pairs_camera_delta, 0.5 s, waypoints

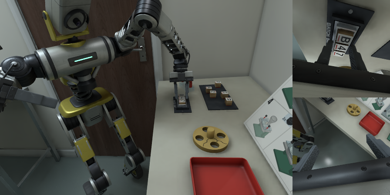R -240 13 402, 79 30 54, 57 -3 -82, 110. L 174 -5 805, 6 99 10, 99 -4 -15, 38. Camera 452, -11 -86 -49

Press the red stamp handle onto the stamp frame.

R: position x=+0 y=+0 z=+0 rotation rx=+0.0 ry=+0.1 rz=+0.0 | L: position x=+12 y=-88 z=+16 rotation rx=+2.4 ry=-10.3 rz=-5.7 grip=+6
